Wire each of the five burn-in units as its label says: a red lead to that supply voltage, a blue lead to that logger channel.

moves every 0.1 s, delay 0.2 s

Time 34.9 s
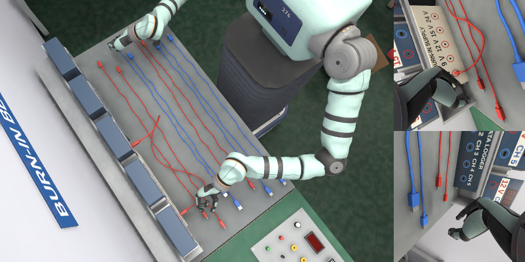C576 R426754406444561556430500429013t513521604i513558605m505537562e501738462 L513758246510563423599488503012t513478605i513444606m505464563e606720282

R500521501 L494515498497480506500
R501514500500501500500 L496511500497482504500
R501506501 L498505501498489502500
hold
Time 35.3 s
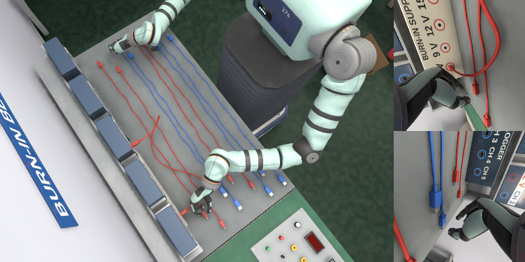C576 R425765409448562559425501434013t513521604i513558605m505537562e504739461 L510765244529562427593499536012t513478605i513444606m505464563e594730293

R502498500
hold
hold
hold
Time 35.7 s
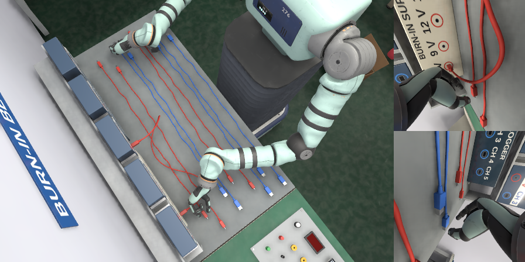C576 R425766409448562560425501434013t513521604i513558605m505537562e504739461 L510766244533561428591500542012t513478605i513444606m505464563e590732296

L501500500
L501500499
hold
hold
hold
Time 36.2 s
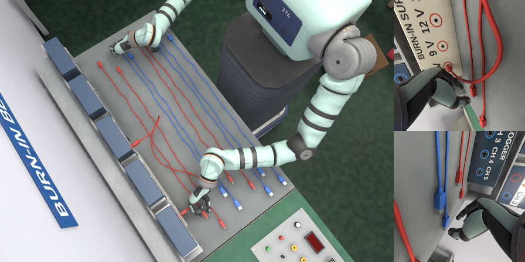C576 R425766409448562560425501434013t513521604i513558605m505537562e504739461 L510766244533561428591500542012t513478605i513444606m505464563e590732296

R500502501 L501502501
R500506501 L501506501
R501508501 L501508500
R502508500t500502500i500498500 L501508500t500496500i500504500
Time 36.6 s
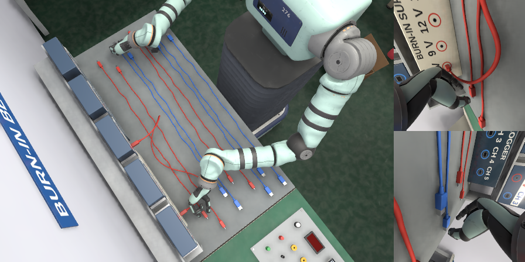C576 R425767409448562560425500434013t513521604i513558605m505537562e504739461 L510767244533561428591500542012t513478605i513444606m505464563e590732296

R501506500499499500500t500505500i500495500 L501507500t500494500i500506500
R501504500 L502505500t500494500i500507500
R501502500t500504500i500495500 L502504500t500494500i501507500
R500501500t500504500i500495500 Lt500494500i501507500
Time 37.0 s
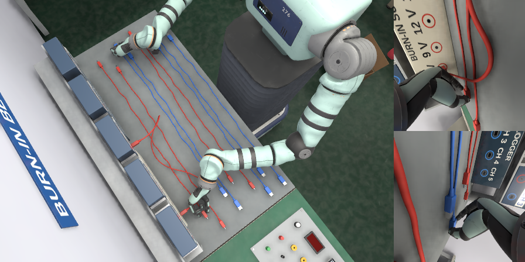C576 R425771410448562559425500434010t513524604i513555605m505537562e505740461 L510770244533562428591500542006t513474605i513447606m505464563e589732296

Rt500504500i501495500 L501501500t500499499
Rt500499500i501495500 Lt501493498i502509497m500500499
R501498500t501503499i501496499 Lt501487496i502514495m500500497
Rt501507498i501493497m500500498 Lt502484495i503516494
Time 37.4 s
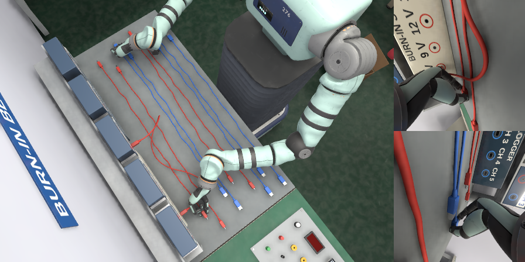C576 R425772410448562559425500434005t513526605i513551606m505537562e505740461 L510771244533562429591500542003t512472605i513450607m505464563e589732296

Rt501512496i501490496m500500497 Lt502485496m500500497
R501496500t501508498i501494498 L501497500500501499500m500500497
R500485500500498495500t500504499i500498499m500500497e493495503 L501487500502504498500t502487496i502515495
R501473498500495490500e488492505 L501476502505509496500i501514495m500500497
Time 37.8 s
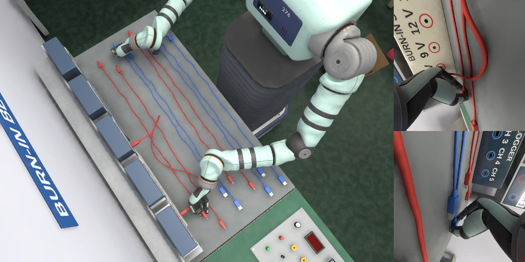C576 R425772410448562559425500434004t513527604i513549605m505537560e505740461 L510771244533562428591500542000t512471605i514451606m505464559e589732296

R506471488500487489500m500500497 L499473511506516495500e516488482
R511475478499479490500i501496499 L498475521507522495500m500500497
R514481470500474492500t501505499i501495499m500500498 L496480529507526495500t502487496
R516488466501472494500t501506498i501494498m500500498 L495486533506528494500
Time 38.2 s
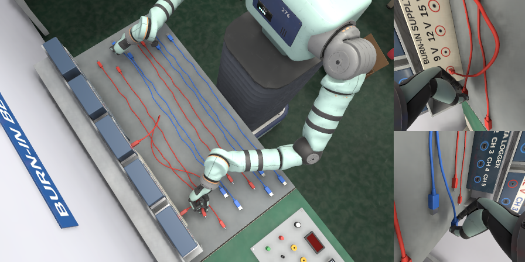C576 R426762405449569551436509424004t513527604i513551605m505537557e501737463 L509763247524565428597492524001t512471605i513452606m505464556e594730292

R516492464501471495500t501507498i501493498 L494490533506528494500m500499498
R516494463500470496500t501508498i501492498m500500498 L492492534506526494500
R517495461500471497500 L490493534505525495500
R517497460500471498500m500501498 L488494534505524495500
